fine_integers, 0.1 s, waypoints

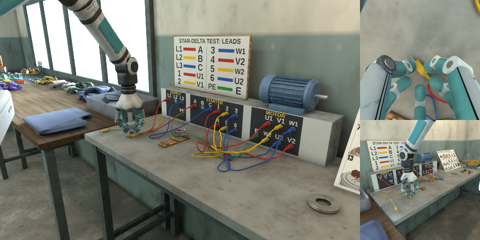R 538 343 40, 0 0 -100, 100 7 0, 29, tips 0 -23 147, 21 -7 146, 13 18 146, -13 18 147, -21 -7 147. Camera 290 -667 403, 40 86 -31, 91 -42 -1
53796,34262,4026,-21473,-22925,1,2875,0,-2258,14684,2147,-683,14640,1335,1792,14643,-1283,1812,14651,-2123,-660,14657

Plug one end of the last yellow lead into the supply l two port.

53615,34226,1585,-21444,-22936,-12,2866,0,-2213,14706,2184,-684,14655,1294,1772,14672,-1275,1829,14667,-2160,-663,14672
